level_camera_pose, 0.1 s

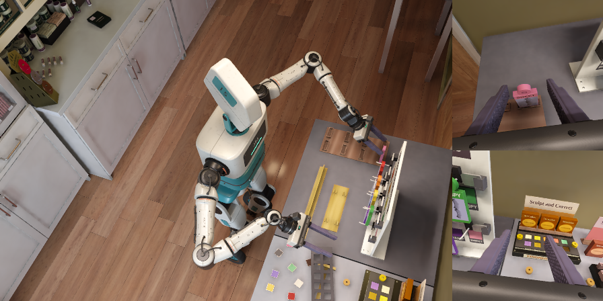R 200 1619 572, 85 41 -34, -37 0 -93, 63. L 521 1756 1107, 66 69 -28, -39 0 -92, 70. Base. Camera 1897, -11 83 54, 99 13 0
R550905393585541466463500407063 L630939527566569472461500408070 B500500500

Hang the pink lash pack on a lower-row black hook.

R551904394585541467464500407063 L630939529566570473462500407070
